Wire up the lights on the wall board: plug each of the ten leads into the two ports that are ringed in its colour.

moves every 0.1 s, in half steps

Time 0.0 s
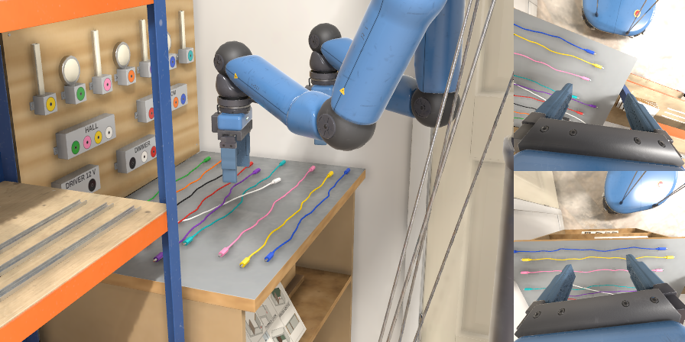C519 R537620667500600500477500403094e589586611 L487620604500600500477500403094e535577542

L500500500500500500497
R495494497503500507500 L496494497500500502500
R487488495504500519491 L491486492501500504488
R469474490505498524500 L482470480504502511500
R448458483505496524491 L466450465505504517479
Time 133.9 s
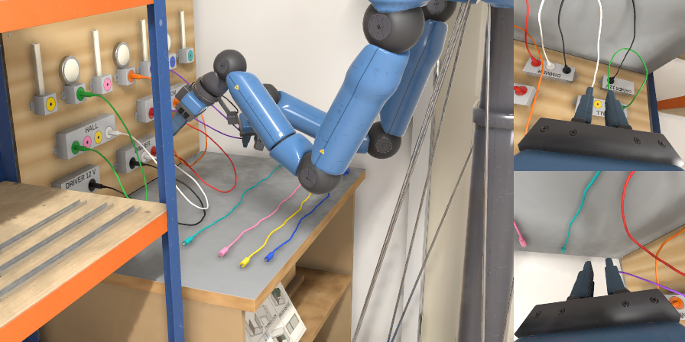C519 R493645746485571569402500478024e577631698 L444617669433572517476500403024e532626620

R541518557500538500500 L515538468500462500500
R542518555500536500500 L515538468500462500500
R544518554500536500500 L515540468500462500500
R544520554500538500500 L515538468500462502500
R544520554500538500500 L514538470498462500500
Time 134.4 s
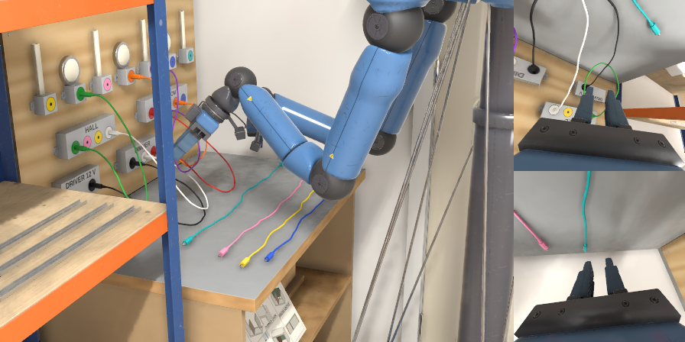C519 R505651762510571570401500515024e575630703 L448628660431571492512500401024e539629618

R540518553500536500500 L514538470498462500500
R534514544500530500500 L515538468500462500500
R524510531500522500500 L515538468500462500500
R513504515500512500500 L517538469500462500500
R505500505 L517538469500462500500
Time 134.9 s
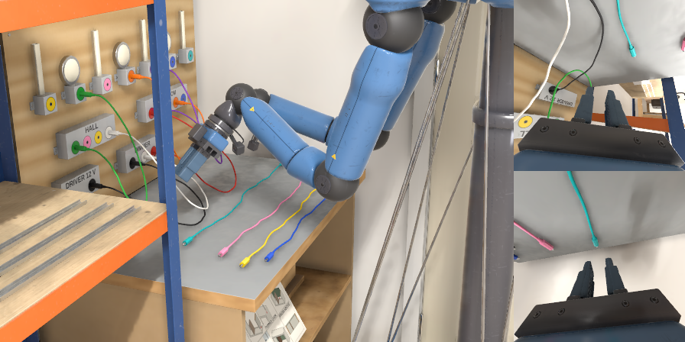C519 R513655772527571565408500538024e572628707 L452639651438571467547500412024e540629619

L517538469500464500500
R500500500 L516538471500464500500
L516538471500462500500
L516536471498462500500
L516534473498466500500
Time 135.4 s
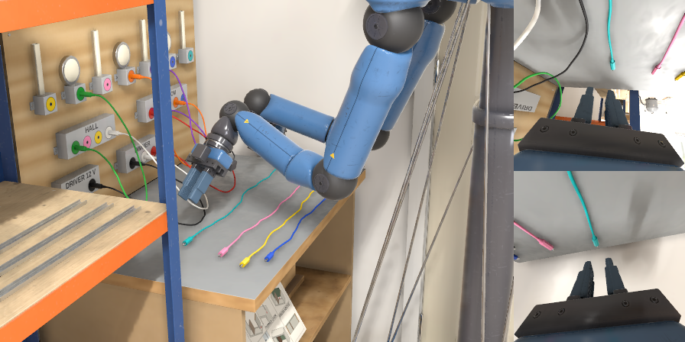C519 R514655772527571565408500538024e572628707 L457650643454571447576500435024e539628620

L513530474500470500500
L510522482500478500500
L506512491500488500500
hold
hold
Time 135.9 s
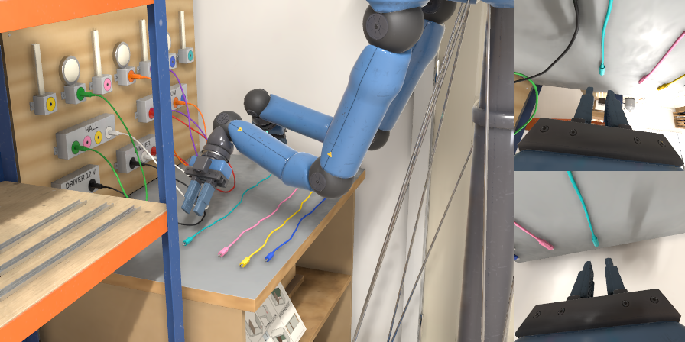C519 R514655772527571565408500538024e572628707 L459655638464571439586500449024e537628620

hold
L500500500
hold
hold
R505516507 L495516493500498500500
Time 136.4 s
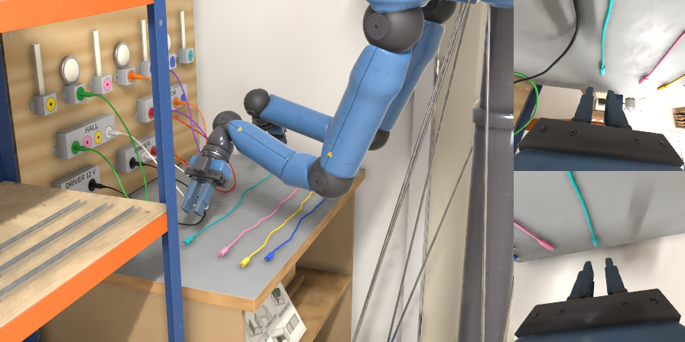C519 R514655772527571565408500538024e572628707 L459655639464571439586500449024e537628620

R509532516 L491532486
R510544520500500498500 L489544482
R512550521 L489550482
R509544514 L492546488
R503534505 L497534495
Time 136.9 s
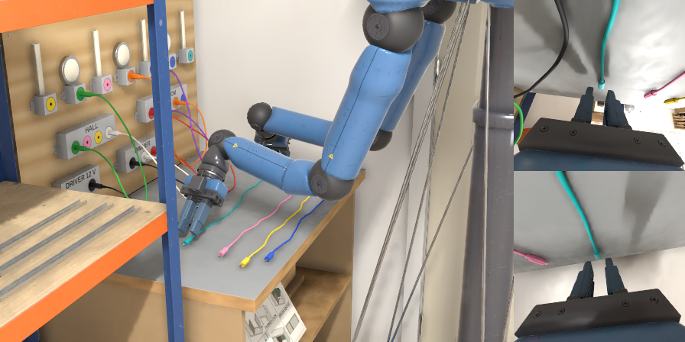C519 R516666777528570565408501539024e574629708 L456667634465571439586499449024e537628618

R500524502 L500522498502500502500
R500514500 L500512500
L500504500500500500500
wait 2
R500500500500500500476 L500500500500500500476
hold
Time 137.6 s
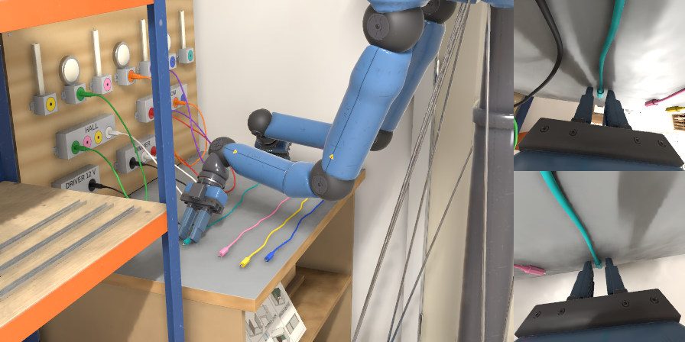C519 R516670777528570566408500538024e574629708 L456670634464571439586500450024e538628618

hold
hold
hold
hold
hold
hold
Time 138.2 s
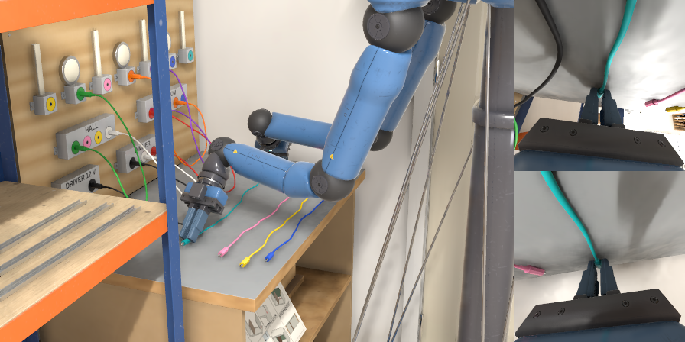C519 R516670777527570566408500538011e574629708 L456670634464571439586500450011e538628618

R500488500 L500490500
R500474498 L502478502
R501456496500498500500 L504464503
R501440494500492500500 L504452501500502500500
R506436493500482500500 L506444499500508500500
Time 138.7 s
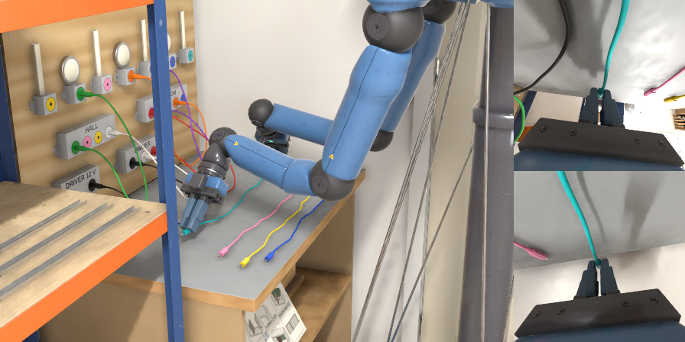C519 R516661776525571566407500536011e575629708 L456663635464571439586500449011e538629618

R510442490500472500500 L511442498500514500500
R511456488500466500500 L516450501500520500500
R504466489500464500500 L521460506498526500500
R491462494500464500500 L520466524498528500500
R478452500500462500500 L515470546500528500500
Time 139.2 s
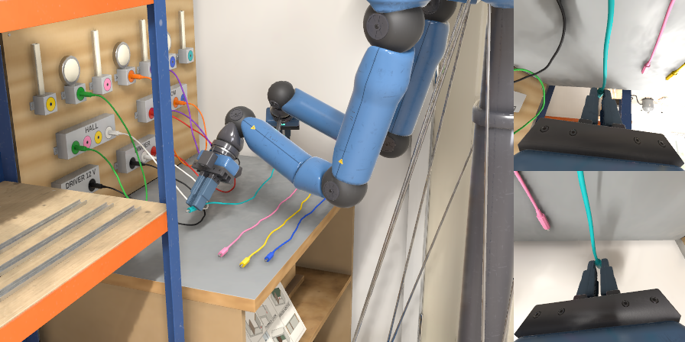C519 R517648774503571570400500504011e585632704 L461650637452571448573500432011e544631614

R462442507500462500500 L511470566500530500500
R453434511500462500500 L509470577500530500500
R449430512500462500500 L508470583500530500500
R449430510500464500500 L508470583500530500500
R449428508502464500500 L508470583500530500500
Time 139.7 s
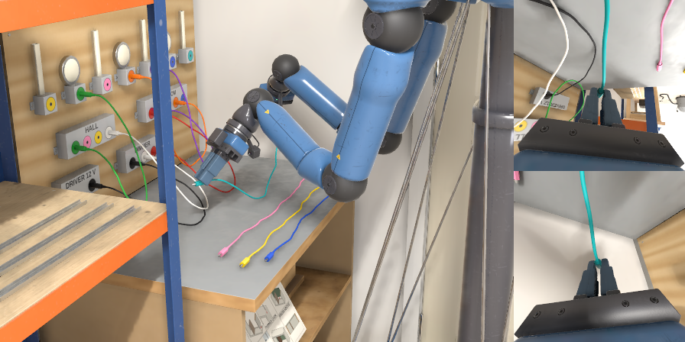C519 R504630776478571567405500468011e579630708 L464641658439571464551500414011e544630620

R449428510502462500500 L510470584500530500500
R449430510500462500500 L510468582502530500500
R451430510498462500500 L510468582502530500500
R451428510500462500500 L510470582500530500500
R449428508500462500500 L510470584500530500500
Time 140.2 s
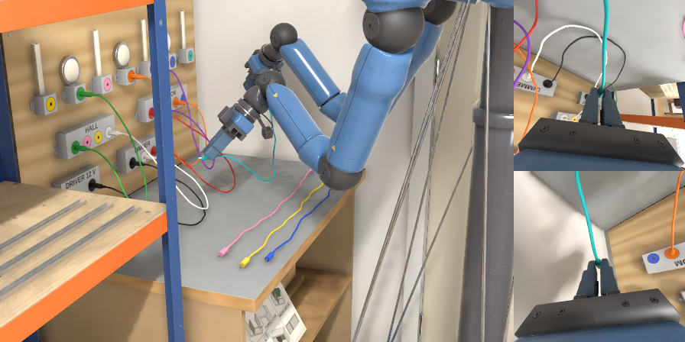C519 R490610779456571555423501436011e566623718 L467633681431571483524500403011e543626629

R451430509500462500500 L510470584500530500500
R451430509500462502500 L510470582500530500500
R451428509500462502500 L510468582500530500500
R451430509500464500500 L510468584500530500500
R451444510500470500500 L510470584500530500500
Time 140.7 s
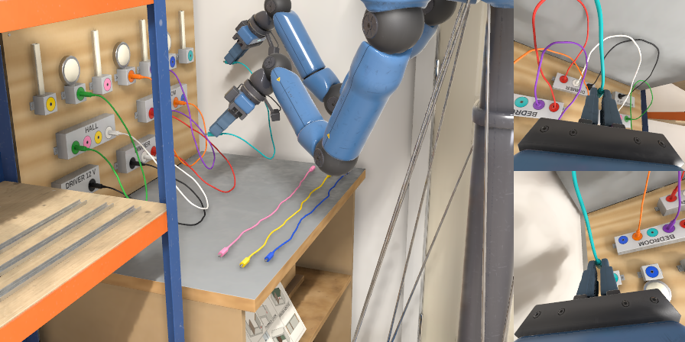C519 R476590781439571535451501413011e554610731 L469624705429571502496499400011e542621640

R453464513500476500500 L512470582502530500500
R450486514500486500500 L512468580502530500500
R451506519 L510468580500530500500
R456514518500498502500 L510472573500526500500
R462514515 L510476563502522498500
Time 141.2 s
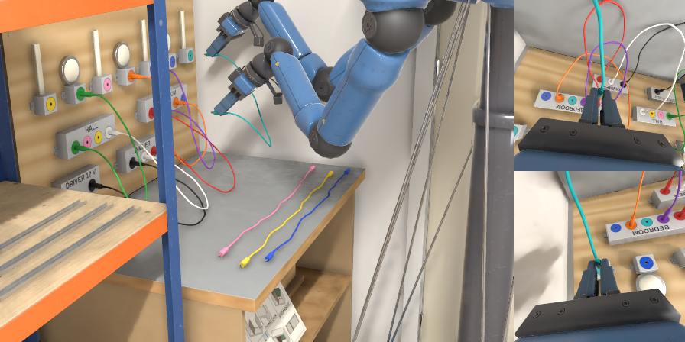C519 R463588786435571527462500408011e547602737 L472616727432571522469499405011e540613650

R476508509 L506484542502516500500
R489504504 L502492519500508500500
hold
hold
hold
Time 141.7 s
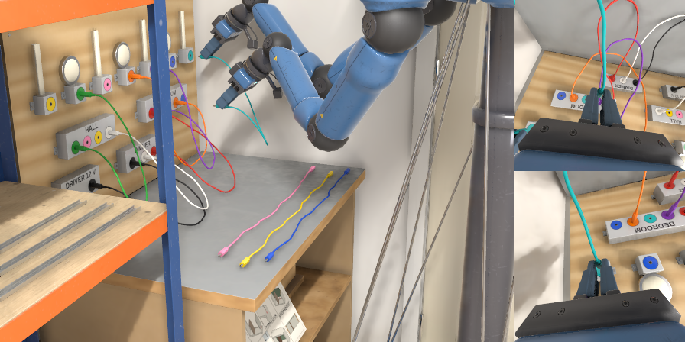C519 R459589787435571527462500408011e546601737 L473614733435571527462500408011e539611652

hold
hold
hold
L502498500
hold
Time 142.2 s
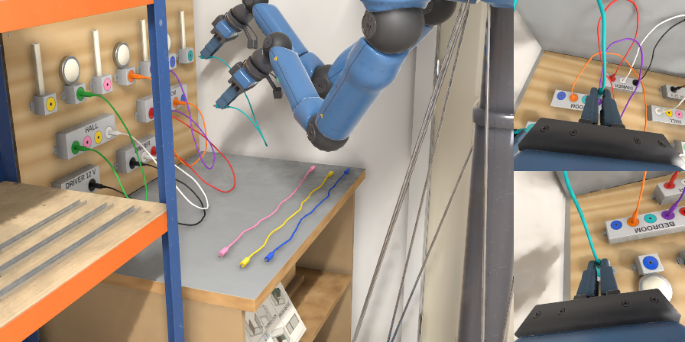C519 R459589787435571527462500408011e546601737 L473614733435571527462500408011e539611652

hold
hold
hold
hold
R491498504
R482498507
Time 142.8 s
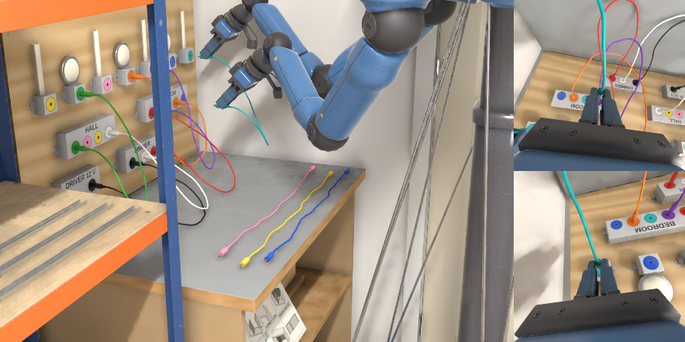C519 R458589788435571527462500408011e546600737 L473614733435571527462500408011e539611653

R478498508
R480498508
R482498509
R482498507
R480500508
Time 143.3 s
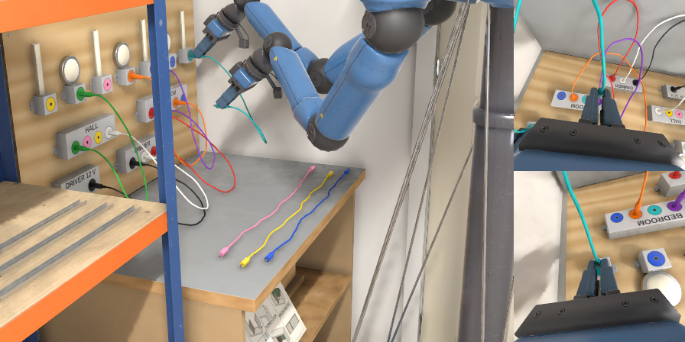C519 R453589790435571527462500408011e543596738 L473614733435571527462500408011e539611653

R478500508502502502500
R478500510
R475500511
hold
hold
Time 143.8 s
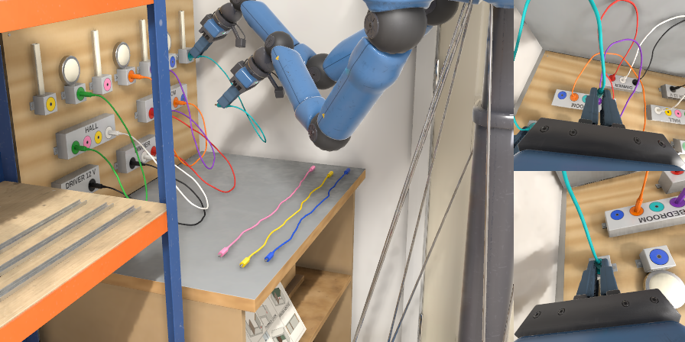C519 R451589791436572527461500408011e542594738 L474613733434570527462500408011e539611653

hold
hold
R493500503502500502500
R500500500500500500513
R500498498
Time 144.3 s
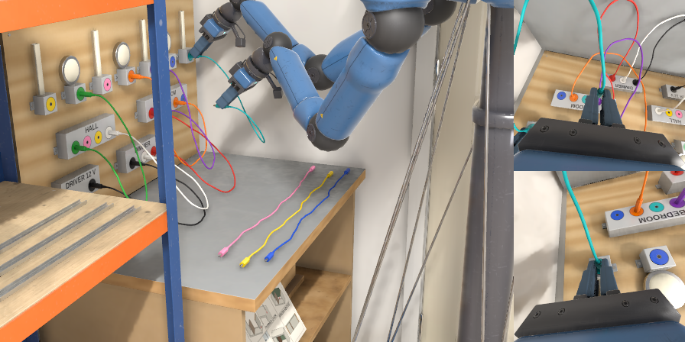C519 R451589791436572527461500408011e542594739 L473614733435571527462500408011e539611653

hold
hold
hold
hold
hold
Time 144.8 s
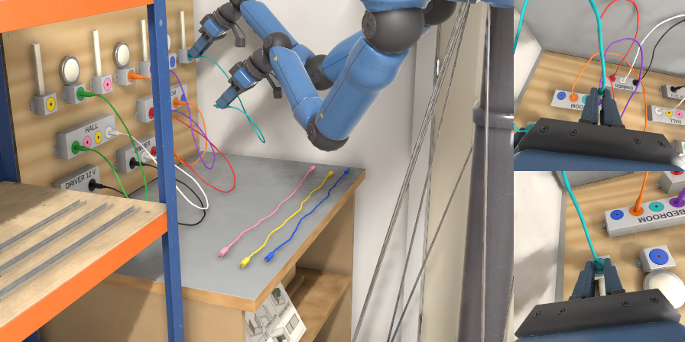C519 R451589791436572527461500408024e542594738 L473614733435571527462500408011e539611653

hold
R504500499
R511494496 L501500504507500497500
R522488492 L502500511513500495500
R540480484 L501498516522500492500
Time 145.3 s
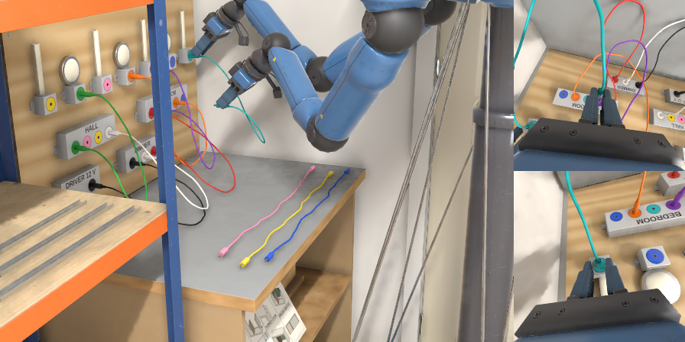C519 R453588790436572527461500408024e543595738 L473614734436571531462505408011e539611652

R560478475 L502498523529500489500
R576482468 L499500524531502488500
R586492466500502500500 L495500525529502488500
R584516470500506500500 L481502525520500492500
R576542477500512500500 L467506524511500496500
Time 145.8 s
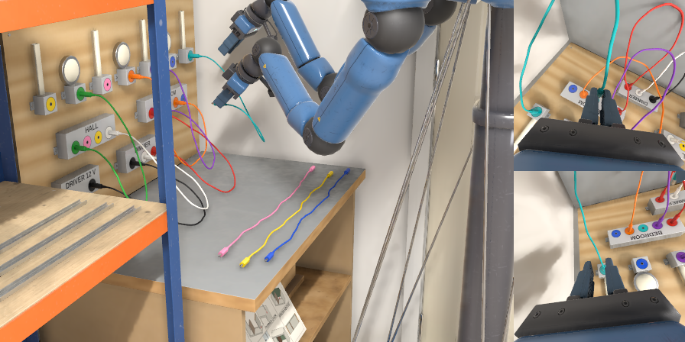C519 R474585782436571529459500409024e551606735 L471614741443567548464532412011e536612650

R566566485500516500500 L456508524
R561582490500518500500 L451508521
R559588490500520500500 L451506521
R559584492500520500500 L449506520
R549570491500516500500 L449506520
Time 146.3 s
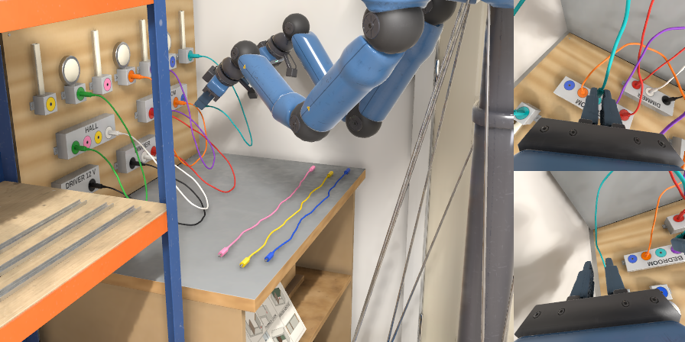C519 R492609778442571541443500418024e569623722 L456617748444566549464534413011e529606654

R538554493500512500500 L451508521
R521530496500508500500 L453508519
R508512500 L458506516
R502504500 L469504510
L484502507
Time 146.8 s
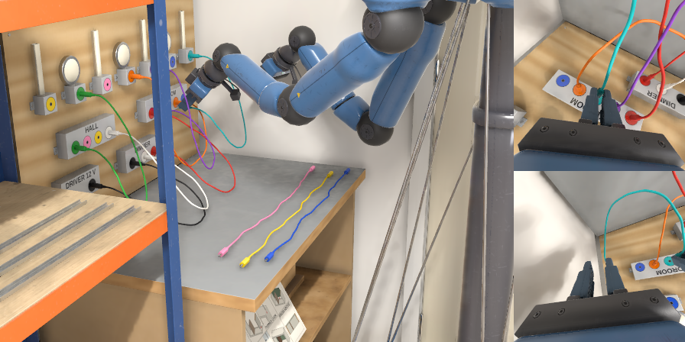C519 R496615778444571543439500421024e576628717 L445619752444566549464534413011e522597658

L495500503
L500498500
hold
hold
hold
hold
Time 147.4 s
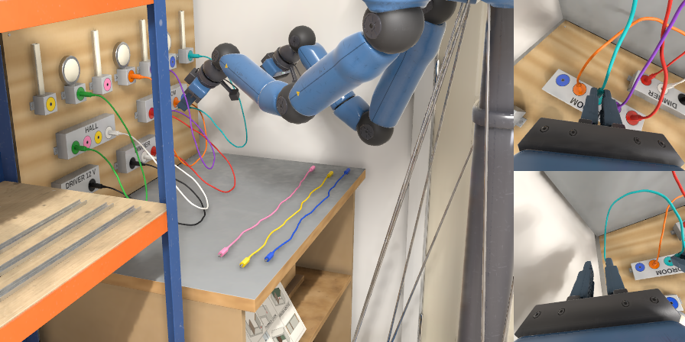C519 R496615778444571543439500421024e576628717 L445619753444566549464534413011e521596658

L491500502500500498500
L480500506
L476498509
L478500508502500500500
L480498506
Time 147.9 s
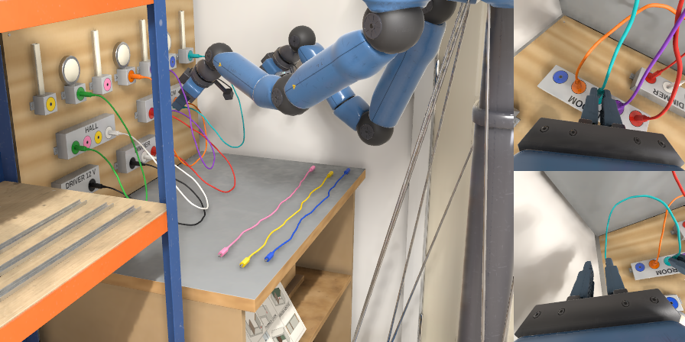C519 R496615778444571543439500421024e576628717 L440619754444566550464534413011e518591660

L482498507
L482496509
L476498507500500500500
L474498509
L474500509
